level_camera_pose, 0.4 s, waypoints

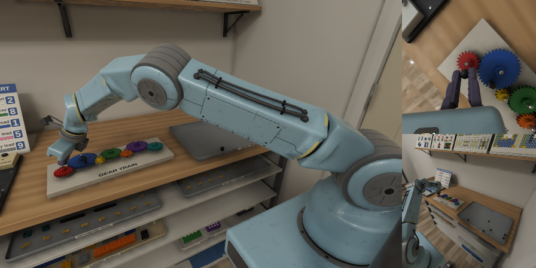R -424 370 548, -48 88 1, 2 0 100, 15. Camera 455, 1 45 89, 100 -1 0
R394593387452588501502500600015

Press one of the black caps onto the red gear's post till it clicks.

R391594388452588501502500600000
